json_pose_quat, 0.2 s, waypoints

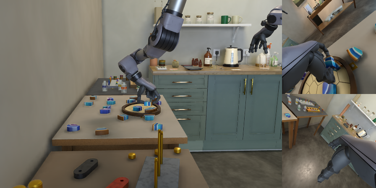R 344 -358 303, 0 0 -100, 100 0 0, 96, tips 15 -12 123, 26 105 124, 5 106 125, -16 106 122, -40 102 103. L 314 308 52, -1 0 -100, 31 95 -1, 23, tips 15 -20 108, 23 -72 109, 5 -45 63, -12 -43 55, -28 -40 51. Base. Camera -933 742 375, 93 -30 -20, -30 -95 0
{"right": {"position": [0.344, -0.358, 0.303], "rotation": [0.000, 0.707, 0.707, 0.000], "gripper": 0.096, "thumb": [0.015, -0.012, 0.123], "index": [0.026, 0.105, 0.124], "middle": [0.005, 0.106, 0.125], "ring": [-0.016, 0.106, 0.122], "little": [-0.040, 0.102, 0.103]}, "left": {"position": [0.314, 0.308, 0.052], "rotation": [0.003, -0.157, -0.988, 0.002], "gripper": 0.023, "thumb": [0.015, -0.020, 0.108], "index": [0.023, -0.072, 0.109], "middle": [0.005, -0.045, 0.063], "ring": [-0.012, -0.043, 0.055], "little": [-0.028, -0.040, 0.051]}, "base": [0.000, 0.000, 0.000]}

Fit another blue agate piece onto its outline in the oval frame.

{"left": {"position": [0.345, 0.276, 0.051], "rotation": [-0.001, -0.109, -0.994, 0.003], "gripper": 0.008, "thumb": [0.017, -0.029, 0.106], "index": [0.022, -0.064, 0.106], "middle": [0.005, -0.044, 0.063], "ring": [-0.012, -0.044, 0.055], "little": [-0.027, -0.040, 0.051]}}
